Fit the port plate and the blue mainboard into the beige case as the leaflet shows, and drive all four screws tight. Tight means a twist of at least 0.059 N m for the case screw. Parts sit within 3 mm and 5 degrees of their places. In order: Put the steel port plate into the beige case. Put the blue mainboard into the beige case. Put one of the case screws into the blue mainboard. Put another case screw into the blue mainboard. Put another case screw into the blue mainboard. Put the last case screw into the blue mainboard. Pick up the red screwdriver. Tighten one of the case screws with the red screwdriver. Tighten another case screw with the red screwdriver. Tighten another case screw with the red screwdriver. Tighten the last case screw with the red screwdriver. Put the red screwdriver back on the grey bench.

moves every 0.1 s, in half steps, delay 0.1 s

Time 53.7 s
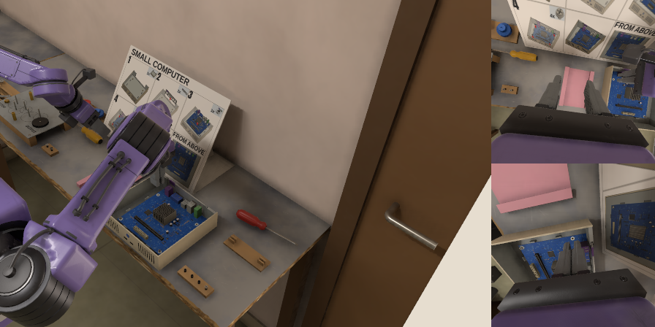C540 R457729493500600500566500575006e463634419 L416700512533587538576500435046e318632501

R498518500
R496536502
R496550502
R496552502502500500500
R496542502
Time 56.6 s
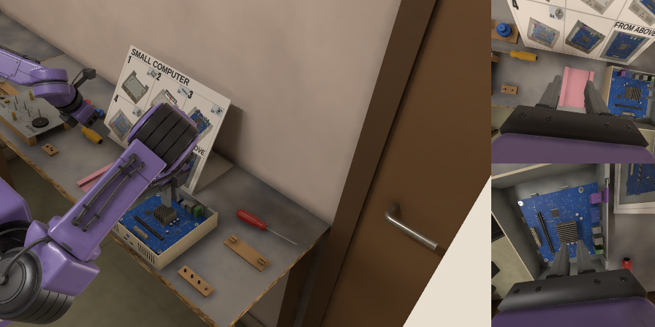C540 R470724468500600501566499575018e478617402 L416700512533587538576500435046e318632501

R567502370498502500500e541462407
R569502370e537466405
R567502370e531470405
R567502370e530476400
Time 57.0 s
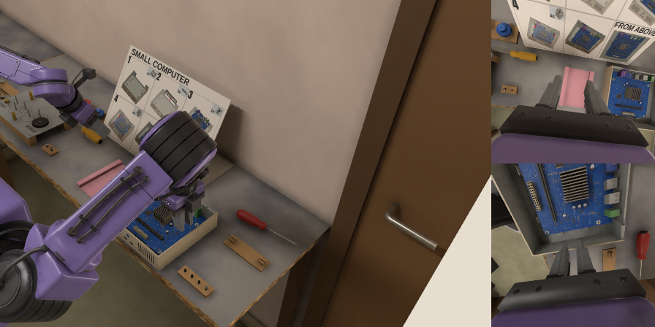C540 R480724449500600501566499575018e485610388 L416700512533587538576500435046e318632501

R567502370e526480398
R567502372e522484398
R564506380e517490405
R550520402e517502431
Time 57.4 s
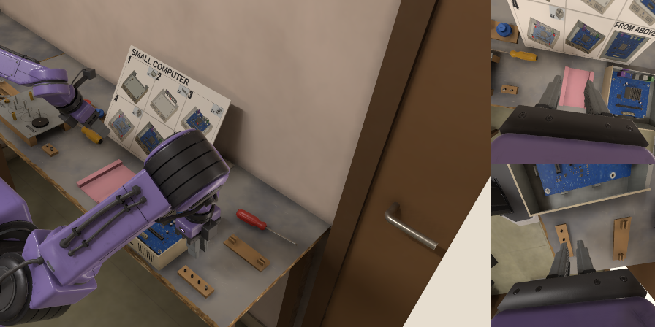C540 R491724429500600501566499575018e489607372 L416700512533587538576500435046e318632501

R535538431e515512467
R520554462e518522504
R510560481e516528526
R505546492e512522525
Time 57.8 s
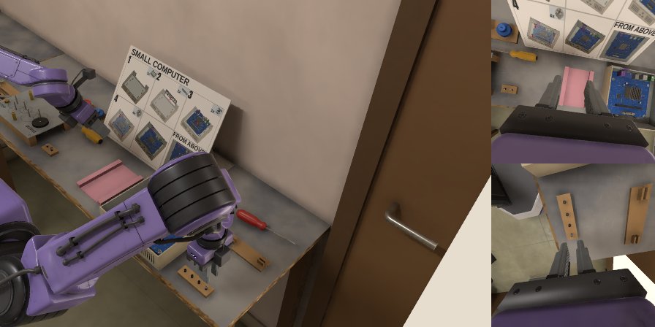C540 R498729416500600501566499575018e493609365 L416700512533586538576500435046e318632501

R500528496e506514517
R500510498500502500500e503506508
Re500502502
hold
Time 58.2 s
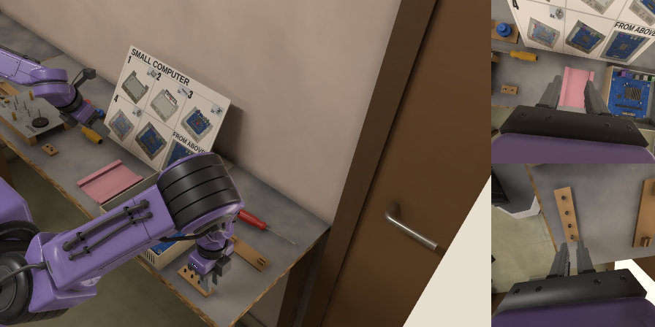C540 R498734416500600500566500575018e494610367 L416700512533587538576500435046e318632501

hold
hold
hold
hold
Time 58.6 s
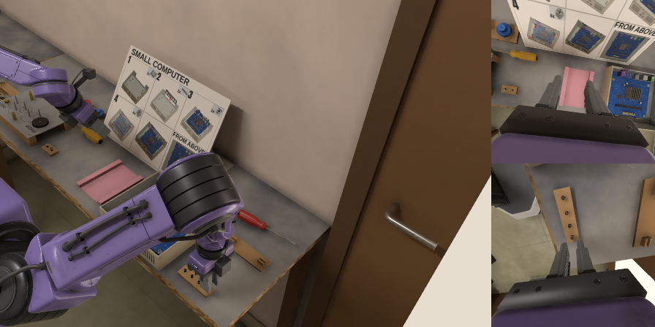C540 R498734416500600500567500574018e493610367 L416700512533587538576500435046e318632501

R496514504
R493526507
R493534507
R495532506
hold
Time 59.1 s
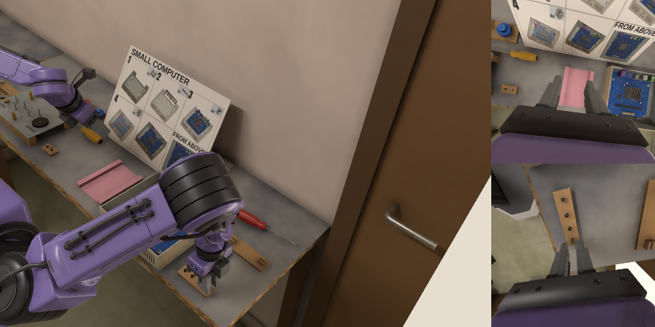C540 R497737417500600500567500574018e494613370 L416700512533587538576500435046e318632501

R498510502
hold
R500502500500500500482
R500500500
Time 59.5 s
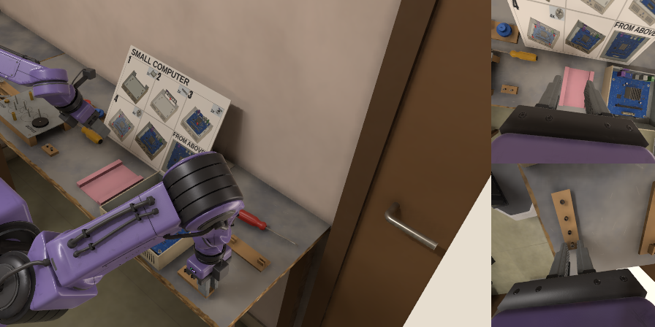C540 R497739417500600500567500574018e495614371 L416700512533587538576500435046e318632501

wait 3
R500500500
hold
hold
R500484500
R500466502
